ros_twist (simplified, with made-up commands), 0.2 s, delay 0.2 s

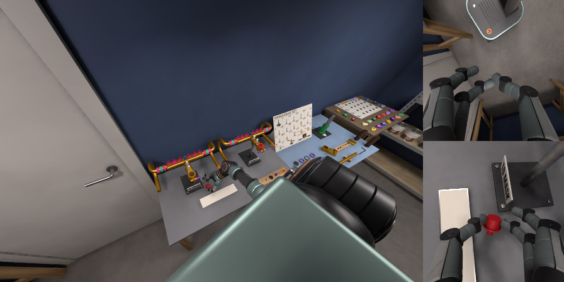R 448 -272 838, 27 46 -84, 95 -29 15, 31, tips 0 -19 145, 12 39 147, -12 19 147. L 193 268 943, -2 -2 -100, -81 58 0, 8, tips 0 6 144, 12 -33 146, -12 -5 145. Base. Head -38 47. Camera 115 -49 1693, 54 -42 -73, -61 -79 0

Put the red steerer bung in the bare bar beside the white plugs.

right_twist: {linear: {x: -0.054, y: -0.126, z: 0.026}, angular: {x: -1.28, y: 0.14, z: 0.64}}
right_gripper: {position: 0.016}
right_thumb: {thumb_x: 0.000, thumb_y: 0.000, thumb_z: 0.000}
right_index: {index_x: 0.000, index_y: 0.000, index_z: 0.000}
right_middle: {middle_x: 0.000, middle_y: 0.000, middle_z: 0.000}
left_twist: {linear: {x: 0.000, y: 0.000, z: 0.000}, angular: {x: 0.00, y: 0.00, z: 0.00}}
left_gripper: {position: 0.007}
left_thumb: {thumb_x: 0.000, thumb_y: 0.000, thumb_z: 0.000}
left_index: {index_x: 0.000, index_y: 0.000, index_z: 0.000}
left_middle: {middle_x: 0.000, middle_y: 0.000, middle_z: 0.000}
cmd_vel: {linear: {x: 0.000, y: 0.000}, angular: {z: 0.00}}
head: {pan: 0.00, tilt: 0.00}
